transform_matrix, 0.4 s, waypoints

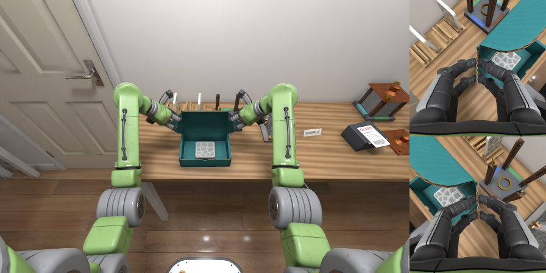R 640 -125 987, 39 42 -82, 76 -65 2, 0, tips 18 -7 146, 18 6 146, -18 7 146, -18 -6 146. L 638 121 987, 38 -42 -82, -76 -65 -2, 0, tips 18 5 146, 18 -8 146, -18 -7 146, -18 6 146. Base. Head 0 52. Camera 110 0 1553, 62 0 -78, 0 -100 0
right matrix: 0.525 0.757 0.388 0.640 0.629 -0.653 0.422 -0.125 0.573 0.022 -0.819 0.987; gripper: 0.000; thumb: 0.018 -0.007 0.146; index: 0.018 0.006 0.146; middle: -0.018 0.007 0.146; ring: -0.018 -0.006 0.146
left matrix: 0.529 -0.757 0.384 0.638 -0.628 -0.653 -0.423 0.121 0.570 -0.018 -0.821 0.987; gripper: 0.000; thumb: 0.018 0.005 0.146; index: 0.018 -0.008 0.146; middle: -0.018 -0.007 0.146; ring: -0.018 0.006 0.146
base: 0.000 0.000 0.000
head: 0.001 0.899

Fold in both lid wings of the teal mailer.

right matrix: 0.706 0.329 0.627 0.620 0.276 -0.943 0.184 -0.110 0.652 0.043 -0.757 0.982; thumb: 0.018 0.009 0.139; index: 0.018 -0.017 0.134; middle: -0.018 -0.014 0.135; ring: -0.018 0.014 0.135
left matrix: 0.713 -0.332 0.618 0.619 -0.274 -0.943 -0.190 0.107 0.646 -0.034 -0.763 0.982; thumb: 0.018 -0.011 0.138; index: 0.018 0.013 0.135; middle: -0.018 0.016 0.133; ring: -0.018 -0.014 0.134
head: -0.010 0.902
